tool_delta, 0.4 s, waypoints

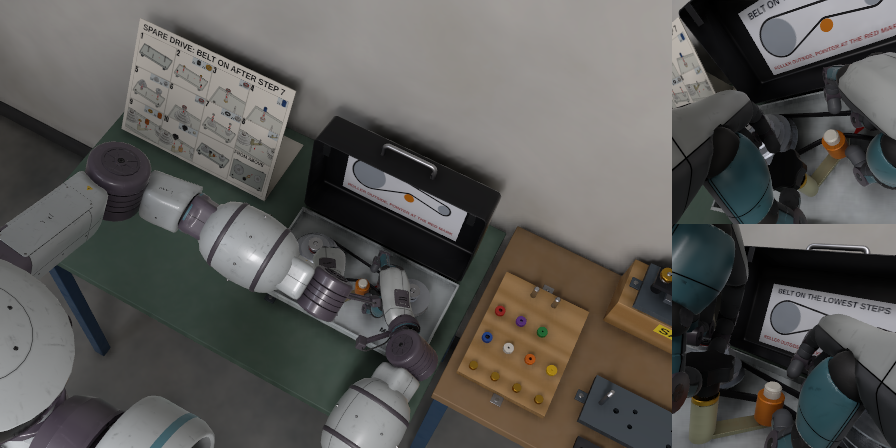R 158 1675 793, -33 79 51, 21 -47 86, 26, tips 24 26 133, 25 91 135, 9 54 93. L 66 1642 762, 0 100 -1, 2 -1 -100, 31, tips 27 -22 134, 25 -92 135, 9 -55 93. Base. Camera 2537, 4 87 49, 100 -5 0

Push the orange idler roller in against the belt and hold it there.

R501500501500500500499t500500500i500500500m501500499 L482496500500500500498t498497500i499500500m500500500 B500500500
